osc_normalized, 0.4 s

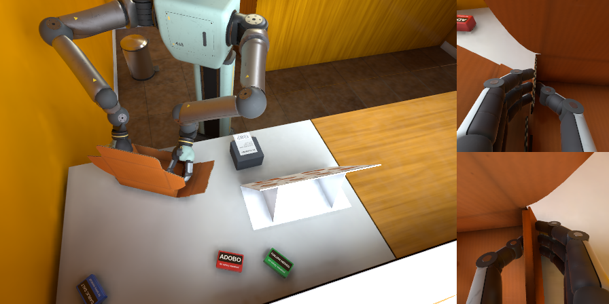R 639 -116 820, 58 17 -80, 9 -99 -14, 10, tips 0 -14 142, 23 11 144, 0 13 145, -23 15 145. L 606 116 832, 84 11 -52, 13 -99 -1, 0, tips 0 9 144, 23 -6 146, 0 -5 146, -23 -5 146. Base. Camera 987 420 1713, -55 -15 -82, -32 95 4

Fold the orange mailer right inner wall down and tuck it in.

[0.004, -0.029, -0.005, 0.249, 0.018, -0.012, 1.00, 0.000, -0.007, 0.013, 0.000, 0.016, 0.009, 0.000, 0.004, 0.006, 0.000, -0.008, -0.001, 0.000, 0.000, 0.000, 0.000, 0.000, 0.000, 1.00, 0.000, 0.000, 0.000, 0.000, 0.000, 0.000, 0.000, 0.000, 0.000, 0.000, 0.000, 0.000, 0.000, 0.000, 0.000]
